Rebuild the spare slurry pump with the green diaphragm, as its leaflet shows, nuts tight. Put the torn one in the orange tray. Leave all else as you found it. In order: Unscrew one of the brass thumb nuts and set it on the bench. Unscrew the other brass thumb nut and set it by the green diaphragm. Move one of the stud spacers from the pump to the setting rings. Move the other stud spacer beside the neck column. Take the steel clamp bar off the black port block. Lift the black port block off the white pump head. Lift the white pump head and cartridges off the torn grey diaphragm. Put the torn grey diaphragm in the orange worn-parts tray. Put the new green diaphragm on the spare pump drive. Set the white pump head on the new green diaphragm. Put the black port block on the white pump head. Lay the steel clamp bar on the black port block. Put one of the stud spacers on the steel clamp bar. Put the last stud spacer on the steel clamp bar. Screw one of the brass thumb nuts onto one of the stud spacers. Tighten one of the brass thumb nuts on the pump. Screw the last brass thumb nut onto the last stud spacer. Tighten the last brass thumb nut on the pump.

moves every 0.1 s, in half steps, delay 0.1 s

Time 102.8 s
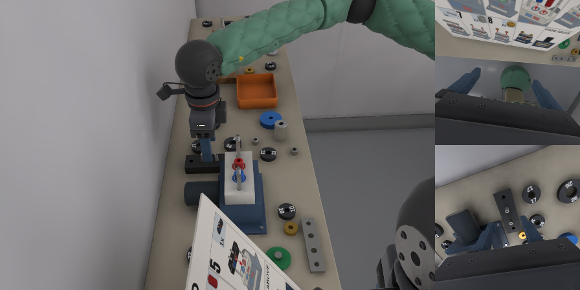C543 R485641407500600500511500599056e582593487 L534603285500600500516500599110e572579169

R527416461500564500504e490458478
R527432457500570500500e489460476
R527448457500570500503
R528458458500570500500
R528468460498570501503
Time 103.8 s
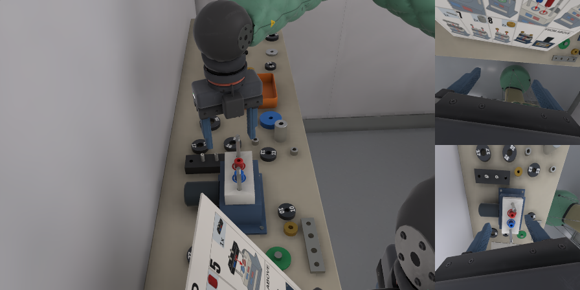C543 R498619385500600501598500521071e581574479 L534603284500600500516500599110e572579169

R511580488498522501500e485536501
R507570495498510501500e485536501
R504544501e489526500
R503528501
R503518501500500500460
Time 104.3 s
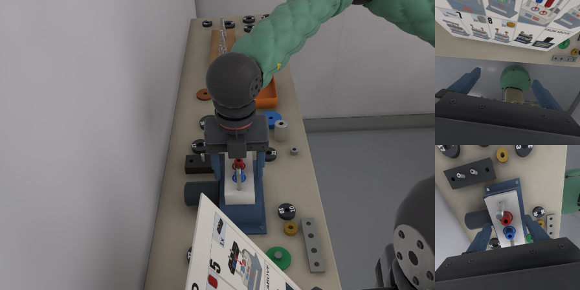C543 R500637381500600500600500499071e579580480 L534603285500600500516500599110e572579169

R503506501500500500460
R503500501500500500460
R503496503500500500460
R501496504500500500490
R501496502500500500490
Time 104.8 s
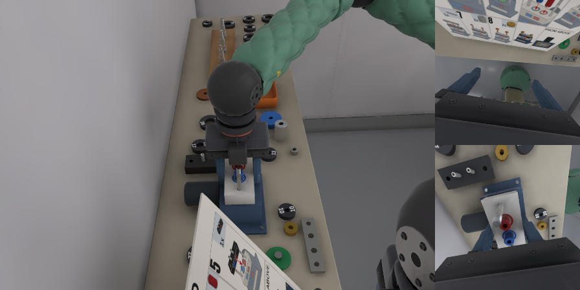C543 R500640381500600500600500499056e579581480 L534603284500600500516500599110e572579169

R503496501500500500490
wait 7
R501494502
hold
hold
R501484502
R501470502
R501450502
R501434502
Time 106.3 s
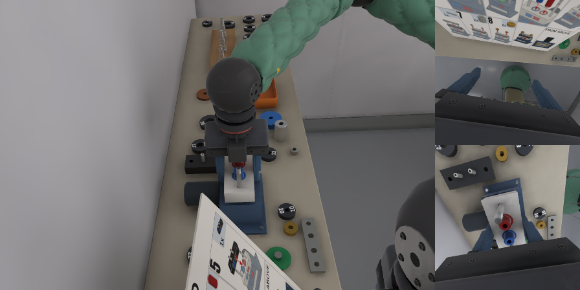C543 R500637381500600500600500499056e579580480 L534603285500600500516500599110e572579169

R501426502
R501428502e500472487
R501426502e499470485
R503428503e500474487
R513446506e502484495
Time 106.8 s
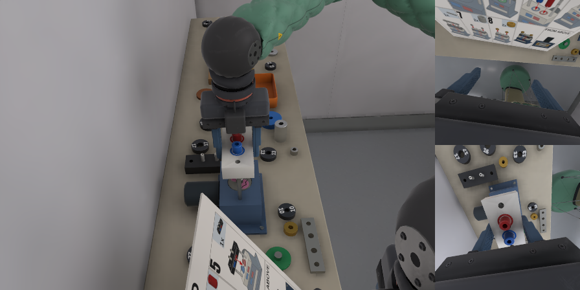C543 R500622381501600500600499499056e581573478 L534603284500600500516500599110e572579169

R525468510e508494506
R544498523e521508524
R564524531e532522542
R571544534e534534547
R571556534e536536547
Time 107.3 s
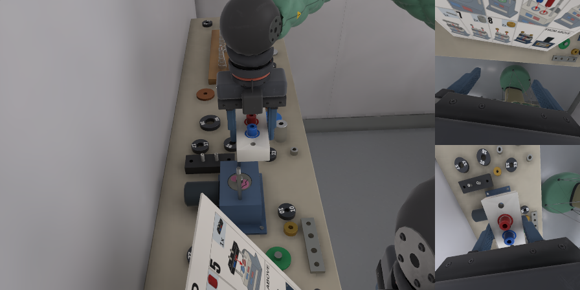C543 R509616385500600500600500499056e588571484 L534603285500600500516500599110e572579169

R567568534e535538545
R559572528e528540539
R548580523e520546531
R538586518e513548525
R528584513e507544519
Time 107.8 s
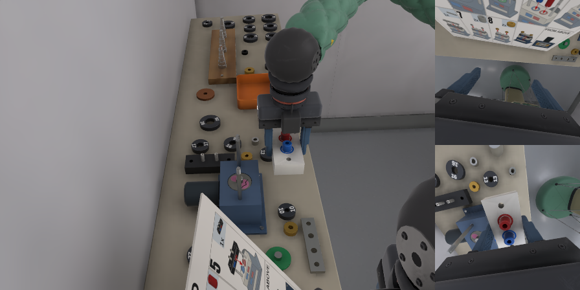C543 R524633392500600500600500499056e598581496 L534603285500600500516500599110e572579169

R518578509e500538513
R510560505e493532505
R504538501e492520501
R504522499
R502512499
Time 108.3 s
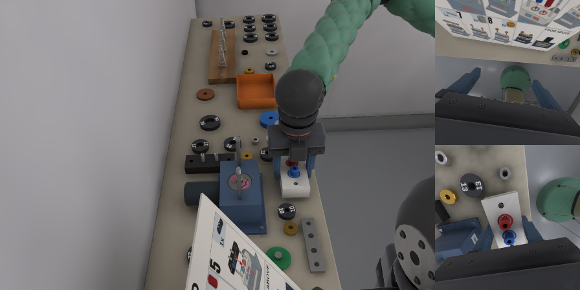C543 R529654395500600500600500499056e599589499 L534603285500600500516500599110e572579169

R501504502
hold
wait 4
R502496499
hold
hold
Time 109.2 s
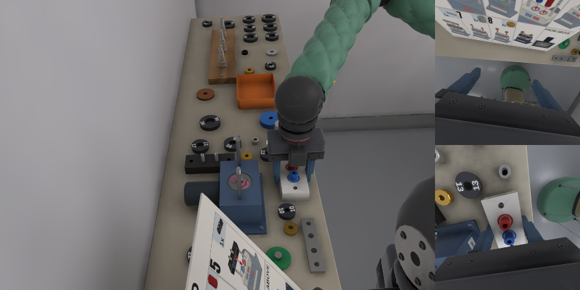C543 R529657395500600500600500499056e599590499 L534603285500600500516500599110e572580169

hold
R503498501500500500516
hold
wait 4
R502486499
R502470499
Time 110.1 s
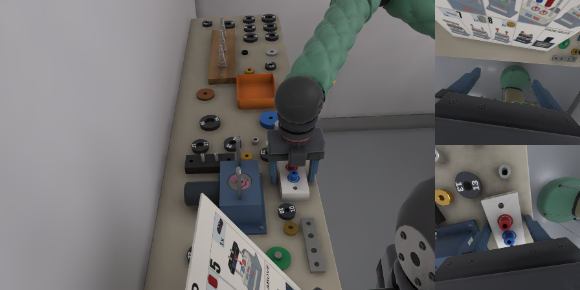C543 R529657395500600500600500499072e599591499 L534603285500600500516500599110e572580169

R499446498
R495424498500500500494
R487412494e490464482
R474406488500500500483e483458476
R456418477e466464463
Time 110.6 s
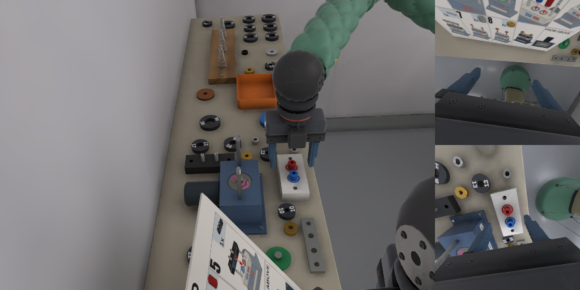C543 R527642394500600500600500499066e599584498 L534603285500600500516500599110e572580169

R436436469500500500485e449472450
R422470464e436488444
R418500461500500500489e431502442
R425524463e437514448
R439538471499500503500e446522455
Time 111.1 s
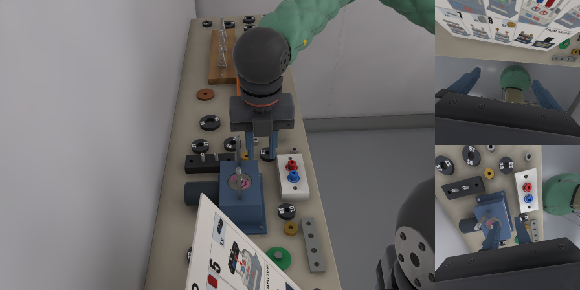C543 R512629387501600500600499499030e586577485 L534603284500600500516500599110e572579169

R462540484
R487534494
R501526502
R503518503
R503508501
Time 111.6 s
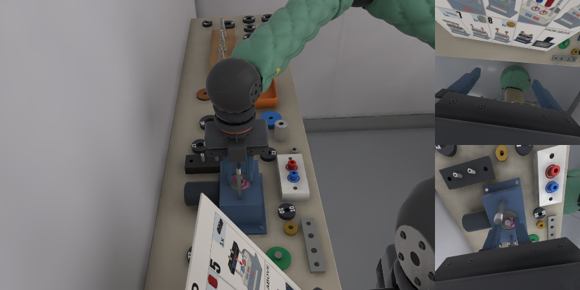C543 R500639381500600500600500499029e579581480 L534603285500600500516500599110e572579169

hold
hold
R503498503500500500471
hold
hold
